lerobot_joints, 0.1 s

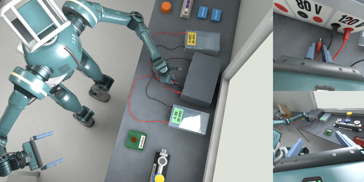R joints -20 62 66 114 -52 90 -31, 321 -383 1210, 51 76 -41, 82 -58 -6, 110. L joints 46 36 -51 87 -145 79 52, 581 250 859, 42 10 -90, 24 -97 1, 24. Torso joints 426. Base. Camera 703 -317 2374, -17 26 -95, 87 50 -2
{"right_j1.pos": -19.8, "right_j2.pos": 61.9, "right_j3.pos": 65.8, "right_j4.pos": 114.1, "right_j5.pos": -51.9, "right_j6.pos": 89.7, "right_j7.pos": -31.2, "right_grip.pos": 100, "left_j1.pos": 45.6, "left_j2.pos": 36.0, "left_j3.pos": -51.3, "left_j4.pos": 87.3, "left_j5.pos": -145.0, "left_j6.pos": 79.3, "left_j7.pos": 52.0, "left_grip.pos": 22, "t1.pos": 425.7, "forward.pos": 0.0, "left.pos": 0.0, "turn_left.pos": 0.0}

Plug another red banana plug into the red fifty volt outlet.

{"right_j1.pos": -19.8, "right_j2.pos": 61.8, "right_j3.pos": 65.8, "right_j4.pos": 114.1, "right_j5.pos": -51.9, "right_j6.pos": 89.7, "right_j7.pos": -31.2, "right_grip.pos": 100, "left_j1.pos": 45.5, "left_j2.pos": 35.9, "left_j3.pos": -51.3, "left_j4.pos": 86.9, "left_j5.pos": -145.1, "left_j6.pos": 78.9, "left_j7.pos": 52.0, "left_grip.pos": 22, "t1.pos": 425.7, "forward.pos": -0.1, "left.pos": 0.0, "turn_left.pos": 0.0}
